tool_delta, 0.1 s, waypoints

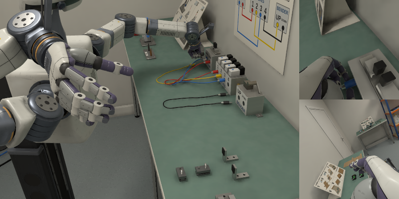R -66 231 451, 92 35 -18, -17 -7 -98, 96, tips 15 -12 123, 21 106 124, 4 106 125, -13 107 122, -28 104 102. L 236 703 1583, 38 92 -12, 15 -19 -97, 7, tips 17 -32 106, 18 -62 107, 6 -45 63, -10 -42 56, -22 -42 51. Base. Camera 734, -4 50 86, 100 7 0

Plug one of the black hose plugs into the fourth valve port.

R500500500 L499504488500500500503t500503500i499496500m500501502r500501501l500501501 B500500500
